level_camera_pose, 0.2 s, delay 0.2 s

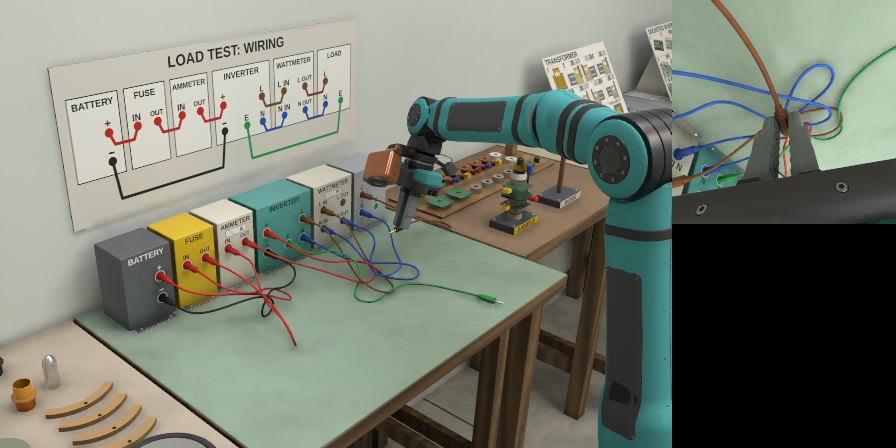R 144 643 1422, -26 94 -24, 65 -2 -76, 11. Camera 742, 0 42 91, 100 0 0
R536661605474594476565498424011

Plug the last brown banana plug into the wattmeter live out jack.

R527658615463593501497500400000
